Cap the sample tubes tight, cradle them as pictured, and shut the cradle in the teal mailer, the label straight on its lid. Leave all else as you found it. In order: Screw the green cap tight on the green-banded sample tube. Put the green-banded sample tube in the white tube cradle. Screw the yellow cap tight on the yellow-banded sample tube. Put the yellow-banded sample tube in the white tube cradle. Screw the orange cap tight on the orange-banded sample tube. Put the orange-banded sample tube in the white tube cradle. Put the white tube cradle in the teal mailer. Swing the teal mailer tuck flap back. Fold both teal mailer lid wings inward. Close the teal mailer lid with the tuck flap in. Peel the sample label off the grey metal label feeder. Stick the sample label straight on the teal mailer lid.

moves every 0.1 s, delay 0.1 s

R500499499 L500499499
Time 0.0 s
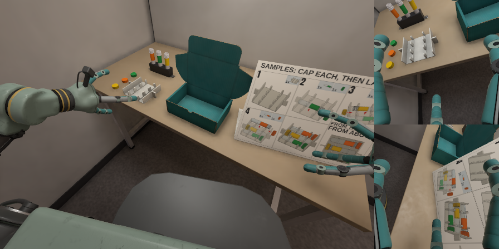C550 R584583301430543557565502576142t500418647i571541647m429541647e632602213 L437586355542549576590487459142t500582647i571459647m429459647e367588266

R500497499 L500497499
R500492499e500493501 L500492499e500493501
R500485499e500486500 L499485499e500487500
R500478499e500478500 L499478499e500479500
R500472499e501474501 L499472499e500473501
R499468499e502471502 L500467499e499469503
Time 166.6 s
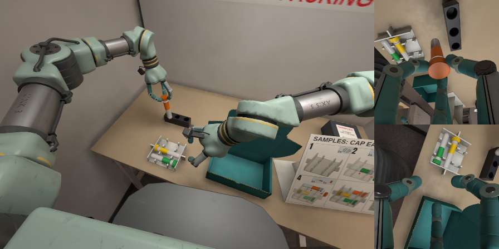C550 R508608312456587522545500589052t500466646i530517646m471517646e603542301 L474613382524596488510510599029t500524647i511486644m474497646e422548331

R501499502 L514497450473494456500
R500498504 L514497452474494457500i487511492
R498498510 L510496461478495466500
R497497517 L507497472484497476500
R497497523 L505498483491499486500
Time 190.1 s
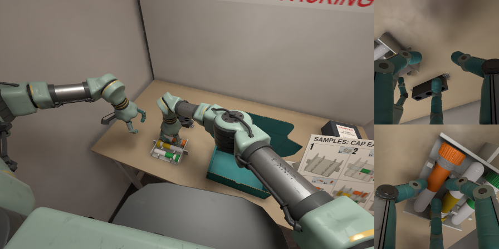C550 R483658356500600500464499407033t500475646i521512646m479511646e531579308 L440636363507598516407500537051t500534646i529483647m471483647e385559308

Rt500508497i489494495m511494495
Rt500505499i494497498m506497498
Rt500498502i505503503m494502503
Rt500497502i509504504m491504504
R502496498t500497501i507504503m490504503
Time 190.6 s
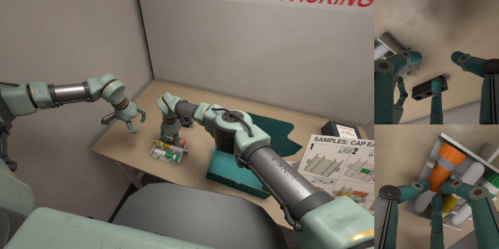C550 R483658356500600500464500407026t500478647i518510646m483510646e531579308 L440636363507598516407500537051t500534646i529483647m471483647e385559308

R502494498i502501501m497501501
R502490498
R501489498t500501500m502499500
R501489498
R501491498
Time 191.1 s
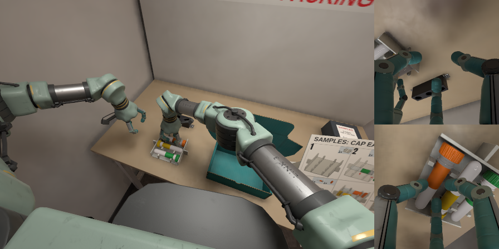C550 R483656356500600500464500407030t500477647i520511647m480511647e532577308 L440636363507598516407500537051t500534646i529483647m471483647e385559308

hold
hold
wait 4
R502498497
hold
hold
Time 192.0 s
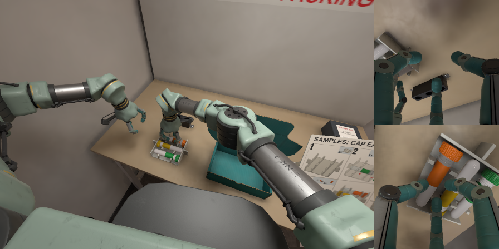C550 R483654356500600500464499407029t500478647i520511647m481511647e533576309 L440636363507598516407500537051t500534646i529483647m471483647e385559308

hold
R502489498t500497500i502501500m497502500 Lt500505500i505498500m495497500
R502480497 Lt500512500i511494500m489494500
R504467494501501501500i502501500
R508462488501502501500e528480509
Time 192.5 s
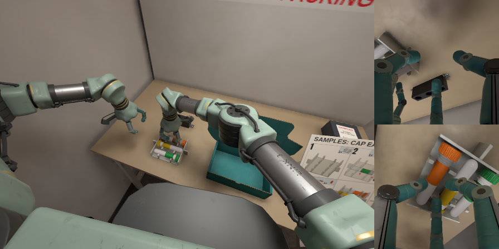C550 R483652356500600500464500407033t500475647i521512647m479512647e534575310 L440636362507598516407500537062t500539646i533481647m466481647e385559308

R516463479502504502500e544483510
R524468469503506503500
R531472460503508504500
R536472453504509505500
R539471449504510505500
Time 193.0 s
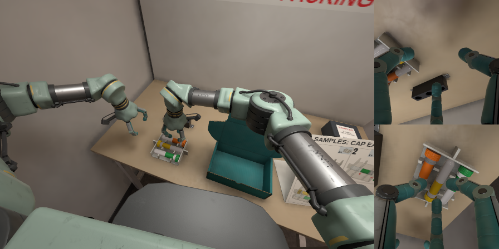C550 R490638347496600504458502409035t500475647i522512647m478513647e554567314 L440636362507598516407500537075t500545646i540477647m460477646e385559308

R540471447504510505500
R544474450503510506500 L501498497500498501500
R549479456503510506500 L503499495499496501500
R557485464503510506500 L511500489499490501500
R564492471503510506500 L520502481499484500500
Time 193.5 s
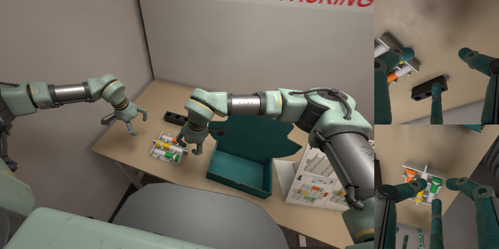C550 R507627327489599512445504417035t500475647i522513647m478513647e583564310 L440636362506598516406500535075t500545646i540477647m460477646e385559309

R569497477503510506500 L529503473500476500500
R570500480503510506500 L535504466500470500500
R568501481503510506500 L537504464500467500500e522508518
R564501482503509506500 L536504464500468500500e525511519
R552500485502507505500 L529503471501474500500e523508517
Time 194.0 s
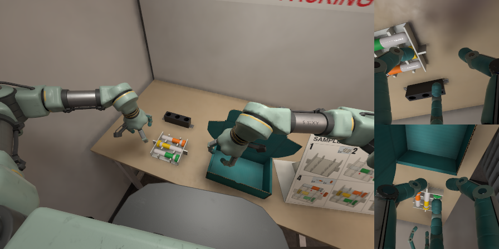C550 R537626317482596519431502427035t500475647i522513647m478513647e619567288 L453638350499599516400500497075t500545646i540477647m460477646e391563314

R537499489502505504500 L521502479501481500500e519508513
R521499493501503502500 L511501488501489500500e512505508
L504500494
R502499499
hold
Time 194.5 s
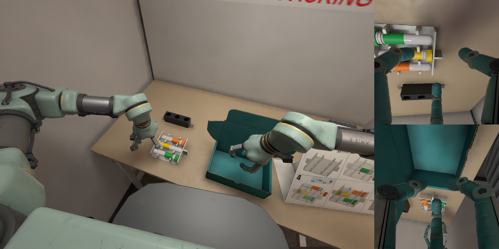C550 R550626314478595523427500431035t500475647i522513647m478513647e628567277 L459639344495598517403500475076t500545646i540477647m460477646e395565318

hold
hold
hold
hold
R499500500 L500499500
hold
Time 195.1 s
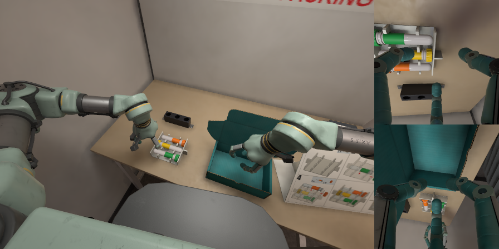C550 R550626314479595523427500431035t500475647i522513647m478513647e628567277 L459639343496598517403500475076t500545646i540477647m460477646e395565318

hold
R499499499
hold
hold
B500501498
B498504491
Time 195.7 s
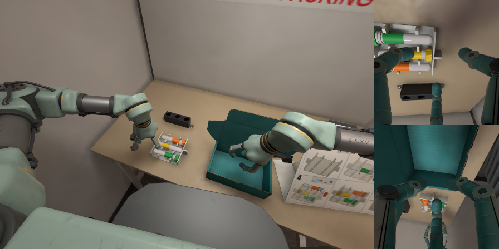C550 R549626314479595523427500432035t500475647i522513647m478513647e628568277 L459639344496598517403500475076t500545646i540477647m460477646e395565318

B496509478
B493516464
B491522451
B489527440
B488531431
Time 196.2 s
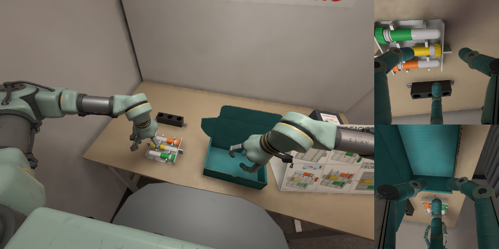C550 R549626314478595523427500431035t500475647i522513647m478513647e627567280 L459639343495598517403500475076t500545646i540477647m460477646e394565315

B487533425
B487535422
B487535422
B488534425
L499499499 B489531431
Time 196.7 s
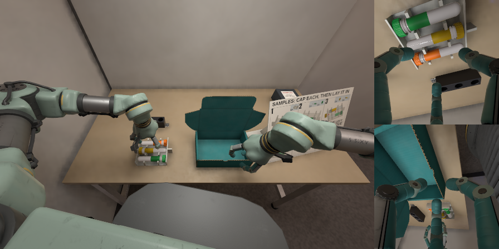C550 R549626315479595523427500431035t500475647i522513647m478513647e628568281 L459639344496598517403500475076t500545646i540477647m460477646e395565316

B490527439
B491522449
B493517461
B495511475
B498505489
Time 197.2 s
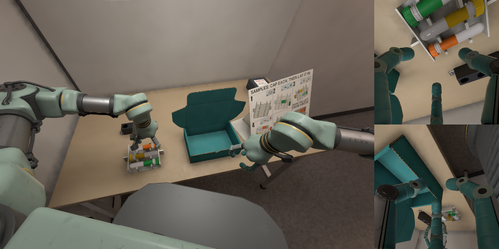C550 R550626315479595523427500432035t500475647i522513647m478513647e629568279 L460639344496598517403500475076t500545646i540477647m460477646e396565317

hold
hold
hold
hold
hold
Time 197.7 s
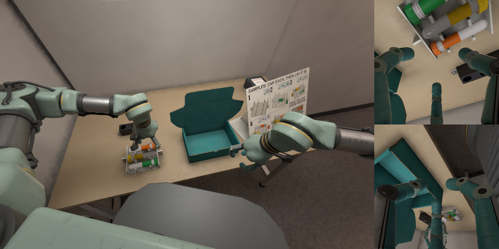C550 R549626314479595523427500432035t500475647i522513647m478513647e628568277 L459639344496598517403500475076t500545646i540477647m460477646e395565317

hold
hold
hold
R501501503 L501501499
R501505507 L501504499
R501511516 L502509499
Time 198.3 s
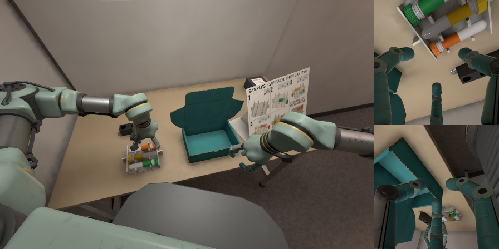C550 R549626315479595523427500431035t500475647i522513647m478513647e628568277 L459639344496598517403500475076t500545646i540477647m460477646e395565318

R501517525500501500500 L502514500500501500500
R502522534 L503517500
R503525538 L503518500
R503525538501501500500 L503514500
R503523534 L502509499
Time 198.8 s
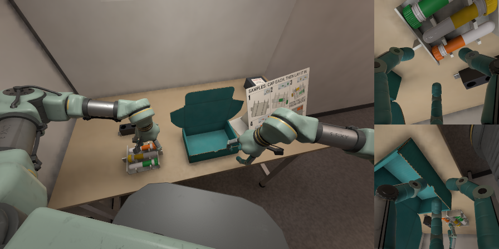C550 R550633326479595522427500432035t500475647i522513647m478513647e625572280 L460645344496598517403500476076t500545646i540477647m460477646e397569318

R502516526501501500500
R502511517
L500499499
hold
R500499500
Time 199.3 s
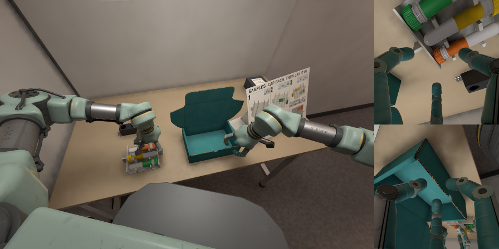C550 R551641337479595523426500433035t500475647i522513647m478513647e621576283 L461648344496598517403500476076t500545646i540477647m460477646e398570318

hold
hold
R499501499 L500506499
R499505500 L500513499
R498512502 L500518499
R497517503 L500519499
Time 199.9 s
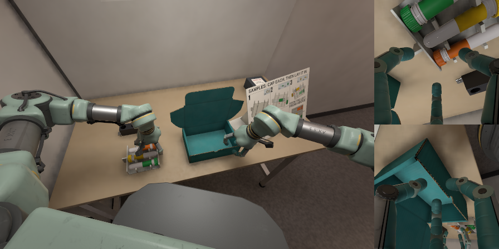C550 R551642337479595523426500433035t500475647i522513647m478513647e620577283 L461651344496598517403500476076t500545646i540477647m460477646e398572318

R495520504 L500520499
R495521504 L500520499
R496517503e493508504 L500517498
R498512502 L500512498
hold
